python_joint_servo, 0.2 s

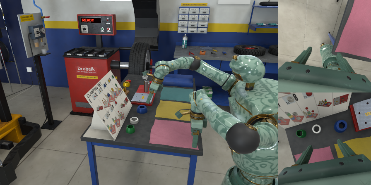R joints 133 18 -103 75 -113 100 -152, 661 -101 162, 33 -4 -94, -6 -100 2, 82. L joints 146 52 -108 130 149 -105 105, 406 207 116, 0 1 -100, -2 -100 -1, 82. Torso joints 170. Base. Camera 509 1039 723, 17 -89 -41, -98 -18 -1
right.servo_j([2.324, 0.316, -1.800, 1.306, -1.970, 1.739, -2.655])
right.gripper.move(0.082)
left.servo_j([2.542, 0.915, -1.881, 2.273, 2.597, -1.832, 1.839])
left.gripper.move(0.082)
torso.move(0.170)
base.move(0.000, 0.000, 0.000)

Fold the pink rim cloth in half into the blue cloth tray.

right.servo_j([2.298, 0.268, -1.793, 1.290, -1.922, 1.780, -2.656])
right.gripper.move(0.077)
left.servo_j([2.506, 0.741, -1.843, 2.241, 2.568, -1.720, 1.912])
left.gripper.move(0.077)
